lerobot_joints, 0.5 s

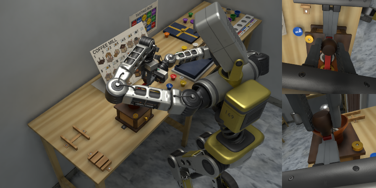R joints 70 11 -86 88 -39 31 -74, 362 211 171, -27 95 -18, 96 27 0, 0. L joints 109 56 -90 119 -73 99 -20, 363 210 216, 0 0 -100, -99 -10 0, 29. Torso joints 322. Base. Camera -490 832 1140, 59 -41 -70, -57 -82 0
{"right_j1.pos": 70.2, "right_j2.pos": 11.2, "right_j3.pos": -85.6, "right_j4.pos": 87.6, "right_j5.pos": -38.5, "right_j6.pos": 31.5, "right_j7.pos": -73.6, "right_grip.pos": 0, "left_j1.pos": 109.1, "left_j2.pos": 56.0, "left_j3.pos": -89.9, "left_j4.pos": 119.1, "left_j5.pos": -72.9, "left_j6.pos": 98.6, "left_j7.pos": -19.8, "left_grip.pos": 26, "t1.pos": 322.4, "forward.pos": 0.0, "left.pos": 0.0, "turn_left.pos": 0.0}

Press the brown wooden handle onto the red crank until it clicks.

{"right_j1.pos": 70.2, "right_j2.pos": 11.2, "right_j3.pos": -85.6, "right_j4.pos": 87.6, "right_j5.pos": -38.5, "right_j6.pos": 31.5, "right_j7.pos": -73.6, "right_grip.pos": 0, "left_j1.pos": 109.8, "left_j2.pos": 55.8, "left_j3.pos": -89.4, "left_j4.pos": 118.6, "left_j5.pos": -72.0, "left_j6.pos": 99.4, "left_j7.pos": -19.8, "left_grip.pos": 40, "t1.pos": 322.4, "forward.pos": -0.1, "left.pos": 0.0, "turn_left.pos": 0.0}
